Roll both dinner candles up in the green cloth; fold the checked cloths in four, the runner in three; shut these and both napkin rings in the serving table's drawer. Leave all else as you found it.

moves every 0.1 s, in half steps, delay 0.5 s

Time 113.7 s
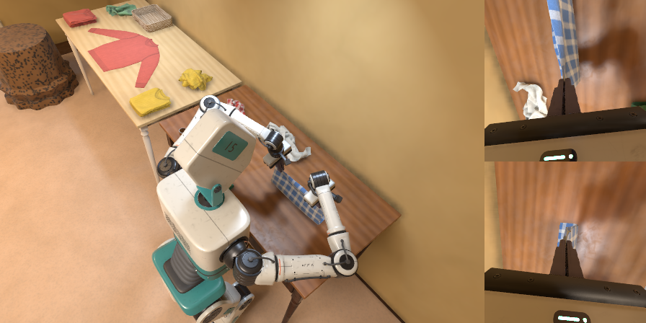C550 R592800442525595519425531442002e587754358 L553800491525595519425531441002e472723512

R470538477501500498500e496514482 L470538477501500498500
R468540476e496512482 L468540476
R468540476501500498500 L468540476
R468542476 L469542474
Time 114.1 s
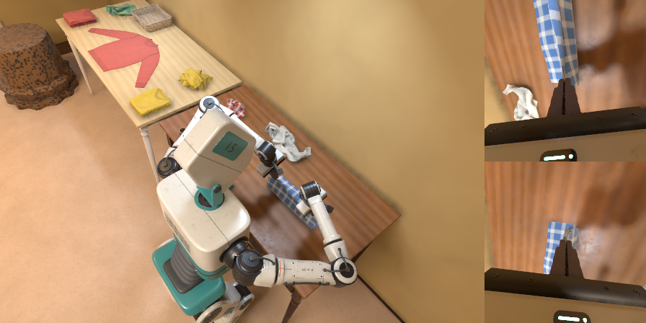C550 R585809437525595520426533441002e587759352 L547809485526594520426533441002e471724513

R469540474 L469540474501500498500
R470536477 L468538476
R471534478501500498500 L470534477
R475532481 L475532481
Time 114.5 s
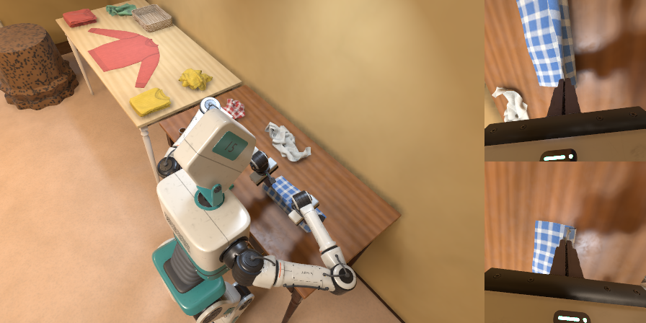C550 R579817432527594521426534442002e586762348 L540817480526594521426534442002e471727514

R478528483 L478528483501500498500
R481524485 L483522487
R487516490501500498500e493518492 L487516490
R492510494501500498534e494518495 L492510494500500500534
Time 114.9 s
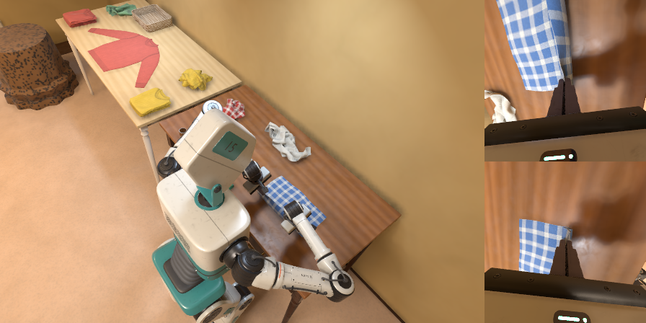C550 R571827426527594522426535442002e585768343 L533827474527594521426535442002e473732514

Re497510498 L497504498
hold
hold
hold
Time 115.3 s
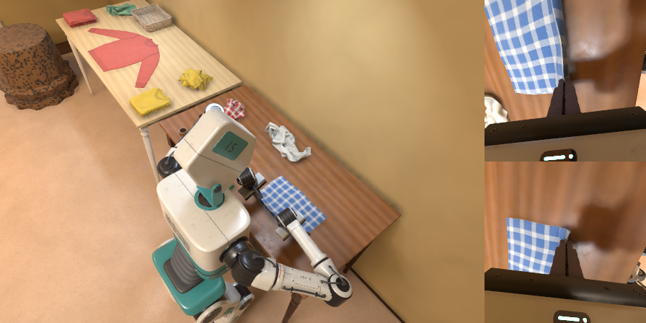C550 R567832423528594522427535442002e584770342 L529831471528594522427535442002e474735514

hold
hold
hold
hold
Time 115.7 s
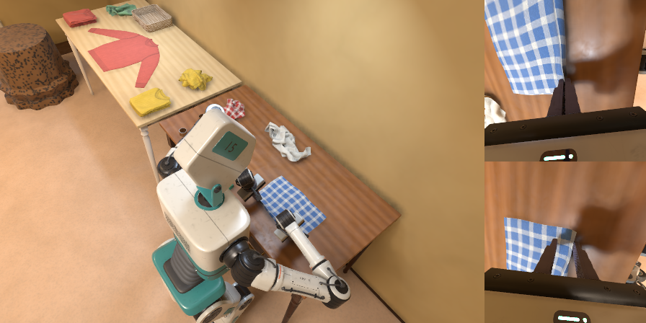C550 R567832422528593522427536442036e583773341 L528832471528593522427536442006e475736514

hold
R494498495 L494498495e502492497
R489494491e495512496 L489494491
R492480491496500505500e497506500 L489480491499500502500
R498466496493500510500e505488506 L492466494496500505500
R506460499491500511500 L495460496495500506500
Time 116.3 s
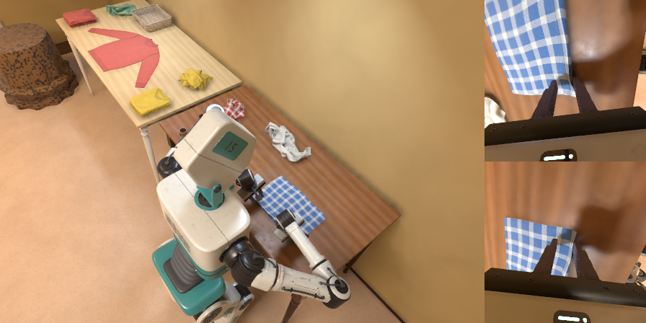C550 R567832422528593522427536442036e583773341 L528832471528593522427536442036e475736514

R504464501491498511500 L498464499494500508500
R505478504491492506500 L501478498495492504500
R507492508490484503500 L502492497496484499500
R510500513490478503500 L504500495494478498500
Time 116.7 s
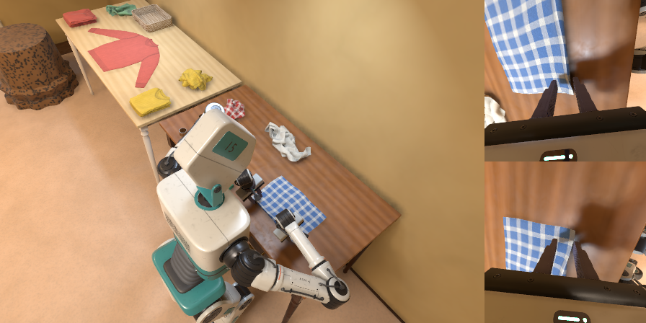C550 R565829421526594521426533442036e582774341 L526829469527594521426535442036e475734514

R511500519492474501503 L506502495492474497503
R513500523492472501500 L509500492494472495500
R515500527492472501500 L510500490494472495500
R517500531492470501500 L511500489492470494500
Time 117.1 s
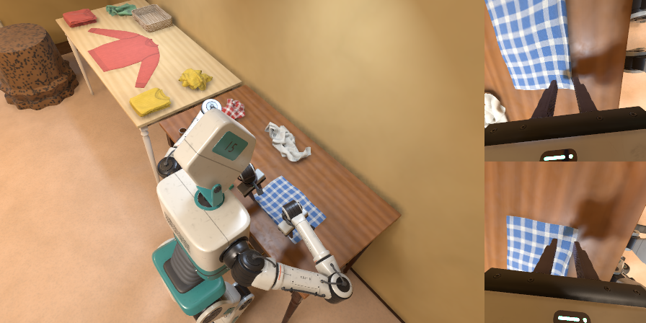C550 R566823422519597515428524435036e584769344 L526823469523596519429530436036e472730514

R520500536493468500500 L511500489492468494500
R521500539494466501500 L513500487492468494500
R521500541493464502500 L514500485492466494500e517502491
R522500544492464501500 L515500484492466494500
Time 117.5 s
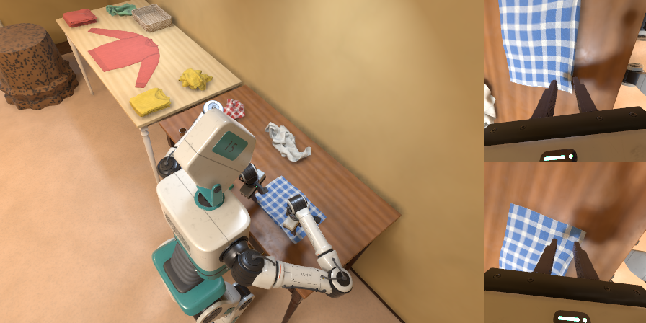C550 R569823426515598511443518420039e585768349 L528823467522596518445528422036e474731513

R522500544493464500500 L516500482492466494500
R522498544494464501500 L518500483489464494500
R520500546494462501503 L518500483490464493503
R522500547494462501500 L518500483492464494500
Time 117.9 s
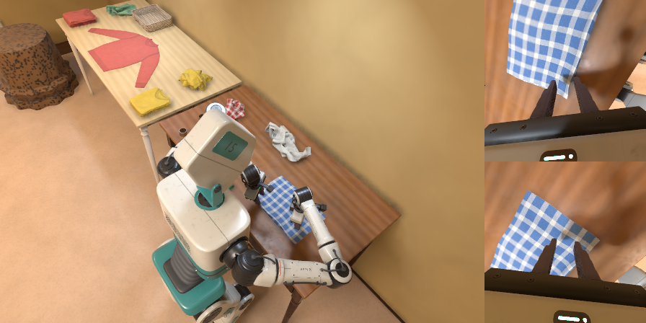C550 R574823435511599509465512407039e585766357 L531823464522596518467525409039e478733512

R520500546496464502500 L517500481492466494500
R519500545496464502500 L519500482492466494500
R518498546496464502500 L518500483492466494500
R516500545497464500500 L517500485492466494500
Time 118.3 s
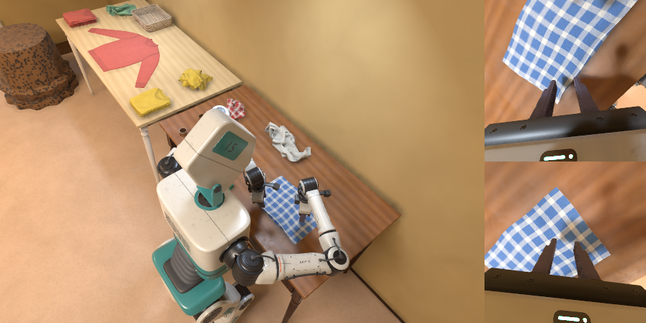C550 R578823445508600506492506401039e584764367 L534823461522596517494519402039e482735510

R513500543497466500500 L516500482492468494500e517500485
R511500539496468502500 L518500483494470495500e518500483
R509498534498470503500 L517500485494472495500
R506498532499472502500 L515500487494472495500
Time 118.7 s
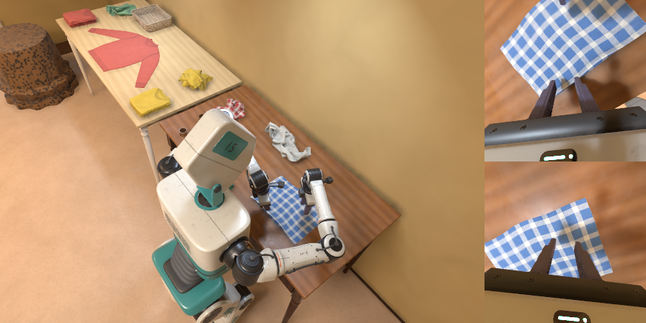C550 R582823453505600504516503401042e583763375 L538823457521596517518514402042e485737507

R503500530499472502503 L514500488494474495503
R499502524499474502500 L513500490495478496500
R494502521499480502500 L512502491495480496500
R492504517500488500500 L512504491497488498500
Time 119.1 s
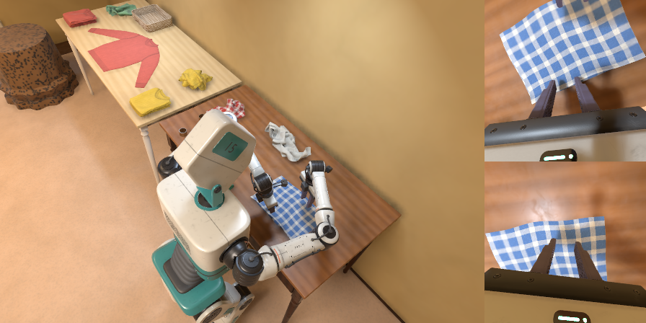C550 R585823462502600501540500408042e579761386 L541823454521596517541507409042e489738504

R492508514500496500500 L510508493
R490516513 L510514493
R490522513 L509520494
R490528513 L509526494
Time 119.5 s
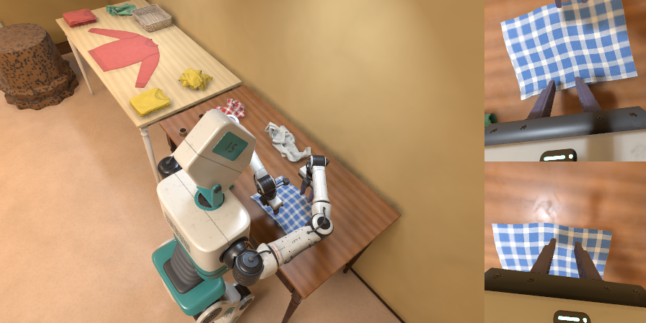C550 R585823468500600500558500418042e575759393 L544823451520596517557502418045e492740502

R490532513 L508530496
R490534513 L508532496
R490530513 L508528496
R495518506 L504516498
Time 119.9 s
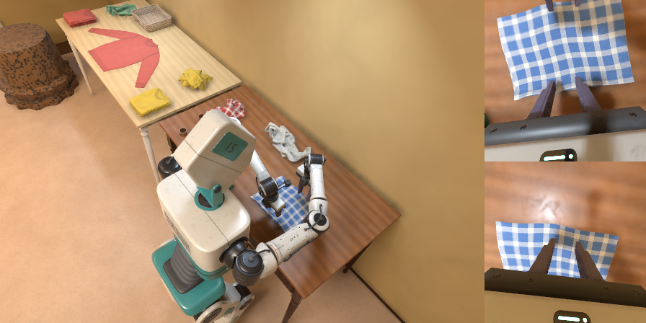C550 R583826471500600500560500420045e572759397 L547825450521596517560501420045e494742500

R499506502
L500502500
R500500500
L500500500
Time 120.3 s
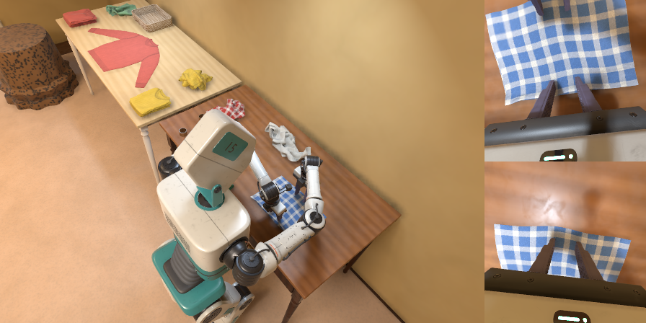C550 R581832474500600500560500420045e570762400 L548832448520596517560501420045e495745498

L500500500500500500497
R500502500 L500502500
R500506500 L502504501
R500508500 L502506501500500500509
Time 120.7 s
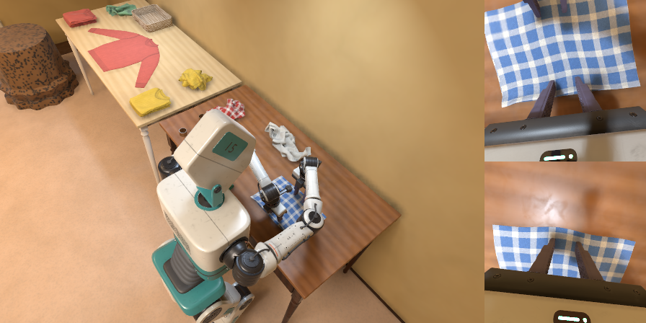C550 R580834475500600500560500420045e569763400 L549833448521596517560501420045e496747498

R500508500500500500497 L500506500
R500510500 L500508500
hold
R500510500500500500496
R500510500500500500490 L499506502499500502490
R500508500499500502490 L499506502499500502490
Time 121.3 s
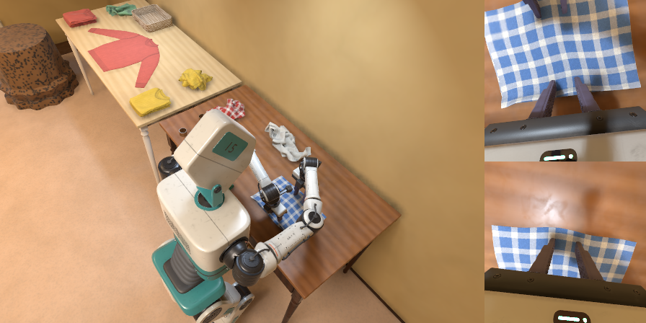C550 R580835475500600500560500420045e569764400 L549834449521596517560501420042e496747498

R500508497499500502497 L499506502502500501490
hold
R501508498500500500497 L499506502500500500490
hold
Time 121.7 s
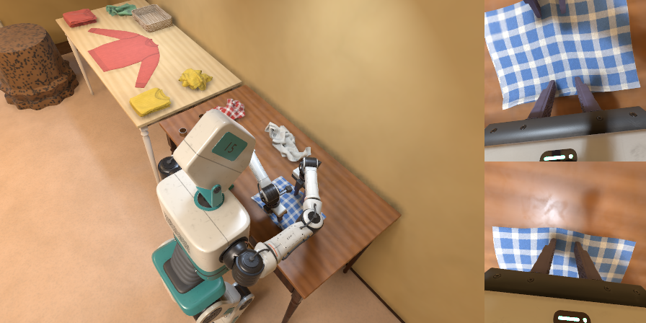C550 R580835475500600500560500420041e569764401 L549834448521596517560501420044e496747498

hold
L500506500500500503497
hold
hold
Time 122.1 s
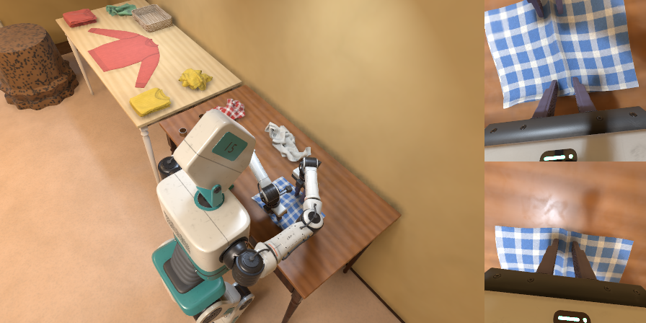C550 R580835475500600500560500420030e569764400 L549834448521596517560501420034e496747498

R500508500499500502490 L499506502500500500490
R500508500499500502490 L499506502500500500490
R500508500500500500490 L500506503500500500496
hold
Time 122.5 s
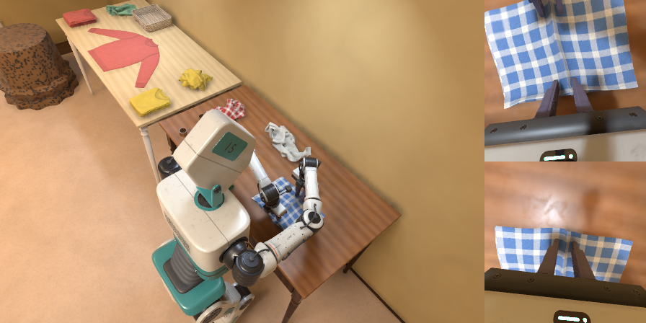C550 R580835475501600500560500420028e569764400 L549834449521596516560501420029e496747498

hold
L499508502
hold
R500508497499500502497
